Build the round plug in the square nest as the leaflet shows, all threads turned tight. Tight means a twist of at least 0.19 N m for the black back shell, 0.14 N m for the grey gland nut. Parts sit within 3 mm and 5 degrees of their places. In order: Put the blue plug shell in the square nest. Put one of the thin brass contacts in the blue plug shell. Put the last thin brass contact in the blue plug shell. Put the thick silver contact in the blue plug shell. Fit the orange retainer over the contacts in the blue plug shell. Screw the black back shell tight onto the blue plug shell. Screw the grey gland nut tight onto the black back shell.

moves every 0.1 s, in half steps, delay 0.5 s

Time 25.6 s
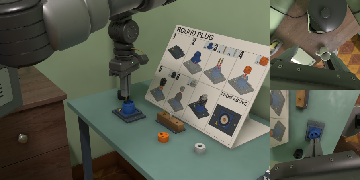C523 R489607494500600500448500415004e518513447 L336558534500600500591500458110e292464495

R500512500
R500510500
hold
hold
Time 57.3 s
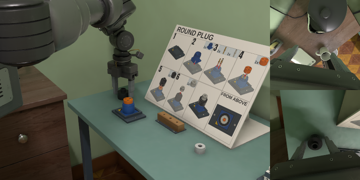C523 R485622529500600500580500440064e483530470 L336558534500600500591500458110e292464495

R500500500500500500490
R500500500500500500490
hold
hold
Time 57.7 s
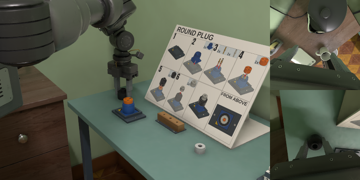C523 R485622529500600500580500440044e483530470 L336558534500600500591500458110e292464495

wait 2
R500498500
R500496500
R500490500
R501484498
R501474494500496500500
R502462487500488500500
R504450473500474500500
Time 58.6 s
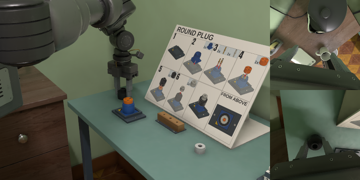C523 R485622529500600500580500440044e483529470 L336558534500600500591500458110e292464495

R507444457500460500500
R511444434500444500500
R514446418499428502500
R516460406497416501500
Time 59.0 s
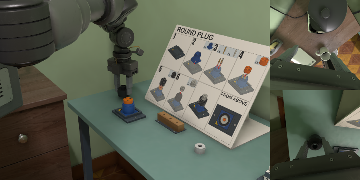C523 R485618528500600500581500441044e484527470 L336559535500600500591500458110e292464495

R516476401497410501500
R515490408497416501500
R513498422499430502500e554486451
R510508443500448500500e541502464
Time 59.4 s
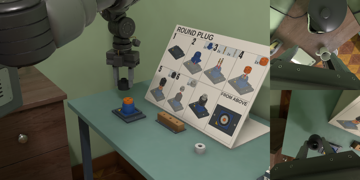C523 R487606517500600501597500476044e500511461 L336559535500600500591500458110e292465495

R505512461500464500500
R503512479500480500500
R502510492
R500508500
